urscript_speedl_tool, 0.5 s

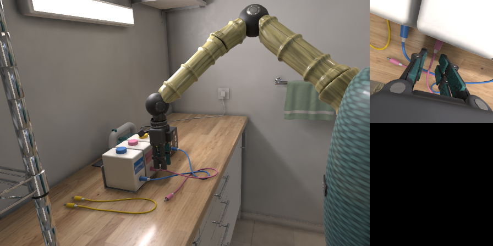R -110 418 873, 0 100 -1, 29 1 96, 30. Base. Camera 502, -1 29 96, 100 5 0

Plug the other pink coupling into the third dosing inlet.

speedl(in_tool([-0.079, -0.100, -0.014, 0.00, 0.00, -1.38]), a=5)
rq_move(186)
set_base([0.000, 0.000, 0.000])
